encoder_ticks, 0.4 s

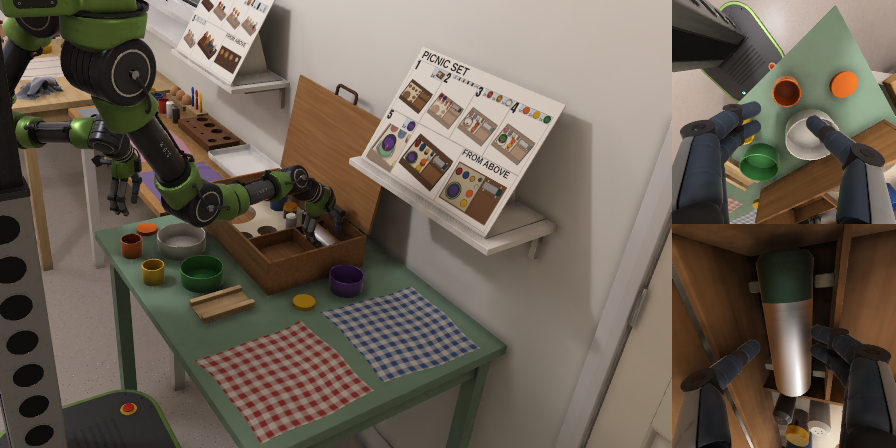R joints -21 24 61 -31 -33 -143, 699 -26 67, 29 1 -96, -96 -4 -29, 56, tips 0 -36 145, 12 37 147, -12 37 147. L joints -48 -43 143 -40 -99 -94, 208 186 159, 0 0 -100, 70 71 0, 50, tips 0 34 145, 12 -33 146, -12 -33 146. Torso joints 678. Base. Camera -219 -1369 1027, 50 71 -49, 84 -53 9
1805,2316,2742,1700,1674,420,56,0,-36,145,12,37,147,-12,37,147,1507,1557,3678,1588,916,974,50,0,34,145,12,-33,146,-12,-33,146,678,0,0,2048

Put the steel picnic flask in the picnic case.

1803,2300,2801,1728,1635,385,59,0,-35,145,12,39,147,-12,40,147,1506,1557,3678,1588,916,974,74,0,46,145,12,-45,146,-12,-45,146,678,0,0,2048
